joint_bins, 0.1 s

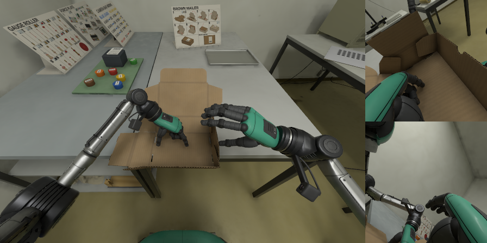R joints -2 41 4 131 124 -48 -78, 403 -86 904, 33 79 -52, 6 53 85, 95, tips 15 -9 124, 21 99 125, 4 104 126, -13 104 122, -27 100 105. L joints 47 20 -34 93 71 -93 -46, 474 37 734, -17 0 -99, 2 100 0, 67, tips 15 9 123, 15 -101 125, 6 -43 75, -10 -40 66, -21 -39 60. Torso joints 152. Base. Head 0 34. Camera 193 0 1187, 66 0 -75, 0 -100 0

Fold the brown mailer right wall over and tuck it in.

121 125 141 121 135 115 122 196 128 132 129 128 126 128 128 126 128 128 126 128 128 125 129 128 128 128 128 128 128 128 137 128 128 128 128 129 128 128 128 128 128 128 128 128 128 128 128 128 128 128 128 128
